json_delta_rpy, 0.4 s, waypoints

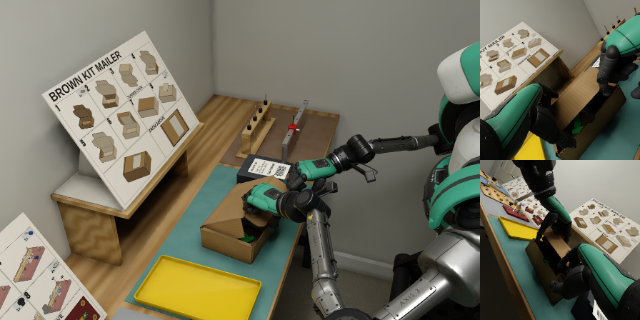R 421 -61 99, 39 32 -87, 66 57 50, 17, tips 15 24 125, 15 69 126, 6 43 74, -10 41 66, -21 39 60. L 487 45 117, 36 -18 -92, -83 39 -40, 64, tips 15 7 124, 15 -100 125, 6 -44 75, -10 -41 66, -21 -39 59. Base. Camera 205 873 871, 31 -77 -56, -93 -38 1

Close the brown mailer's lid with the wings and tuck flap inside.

{"right": {"position": {"x": 8.2, "y": -0.8, "z": -11.7}, "thumb": {"thumb_x": 0.1, "thumb_y": -0.1, "thumb_z": 0.0}, "index": {"index_x": -0.3, "index_y": -0.1, "index_z": 0.0}, "middle": {"middle_x": -0.8, "middle_y": 0.2, "middle_z": -0.2}, "ring": {"ring_x": 0.0, "ring_y": 0.0, "ring_z": -0.4}, "little": {"little_x": 0.1, "little_y": 0.0, "little_z": -0.4}}, "left": {"position": {"x": -0.6, "y": 4.8, "z": 1.5}, "rotation": {"roll": 1.0, "pitch": 1.5, "yaw": -2.5}, "thumb": {"thumb_x": 0.1, "thumb_y": -0.3, "thumb_z": 0.0}, "middle": {"middle_x": 0.0, "middle_y": 0.7, "middle_z": -0.5}, "ring": {"ring_x": 0.0, "ring_y": 0.0, "ring_z": 0.1}, "little": {"little_x": 0.2, "little_y": 0.0, "little_z": 0.0}}}
